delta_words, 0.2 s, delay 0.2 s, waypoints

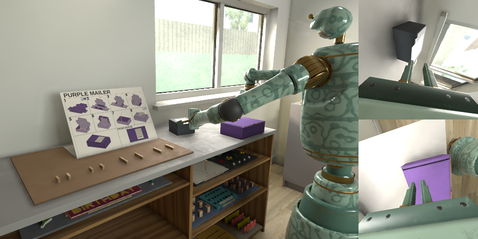R 441 294 1539, -2 100 3, 65 3 -76, 14. L 66 329 1365, -14 26 96, -4 -97 26, 26. Base. Camera 440, 0 23 97, 100 -1 0

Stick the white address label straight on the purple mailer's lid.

R up 1 away 1 L down 20 away 15 tipaway 6 tipleft 1 B500499500
